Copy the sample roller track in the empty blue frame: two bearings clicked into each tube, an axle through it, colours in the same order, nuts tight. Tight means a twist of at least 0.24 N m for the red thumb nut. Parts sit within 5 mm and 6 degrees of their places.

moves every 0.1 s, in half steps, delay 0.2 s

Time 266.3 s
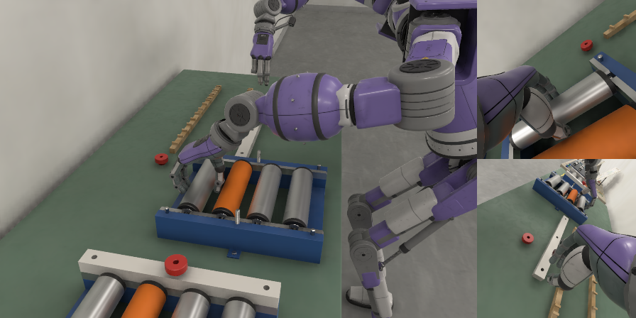C531 R523609553500600500480500402018t515531624i524563626m507564625r490540566e579539622 L484626429500600502597500477055t515488625i520419625m505419626r488419621e574559396

L500478500t500494500i501505500m499505500r500505500
L497456503501500497500i500505500e504488498
L484440520508498488500t500494499m500502499e476482510
L470434543515496474500t500499500m500501500e443480529
L461452573521494463500e413482550
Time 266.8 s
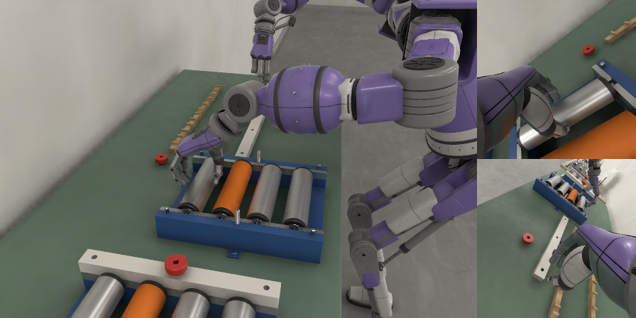C531 R523609553500600500480500402018t515531624i524563626m507564625r490540566e579539622 L483619429502600503597498477045t515483625i521424625m504423626r488423621e575558395

L458474596524492459500
L470488610521494463500
L491496612516496471500
L512504612510496483500
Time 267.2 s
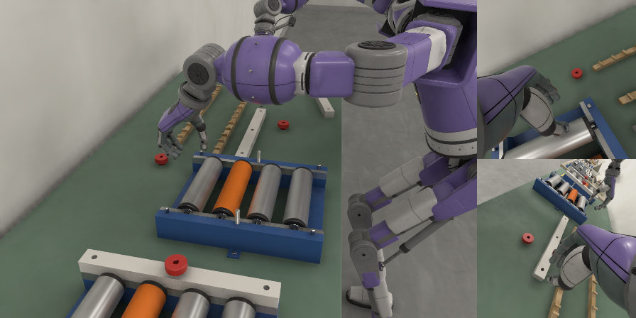C531 R523609553500600500480500402018t515531624i524563626m507564625r490540566e579539622 L476610451531593521594473479044t515483625i521424625m504424626r488424621e554554409

L527510610e481494521
L543514608498500505500e489488511
L555516605492500512500
L565520598490502517500
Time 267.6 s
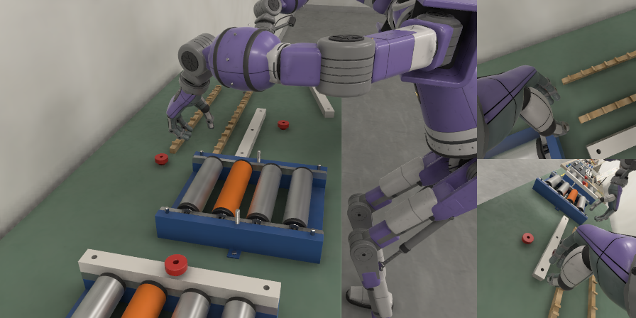C531 R523609553500600500480500402018t515531624i524563626m507564625r490540566e579539622 L482611475537590525592468480044t515483625i521424625m504424626r488424621e548553415

L572522593487504521500
L577526591484504524500
L580526586483504527500
L578526578484504529500e467502544
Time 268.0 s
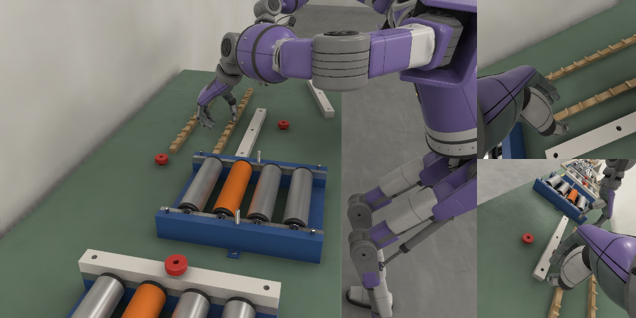C531 R523609553500600500480500402018t515531624i524563626m507564625r490540566e579539622 L497617496523596514596480481044t515483625i521424625m504424626r488424621e546553418

L566522563485502526500e462502559
L554518551487502521500
L542514539491502515500
L521508519494502507500
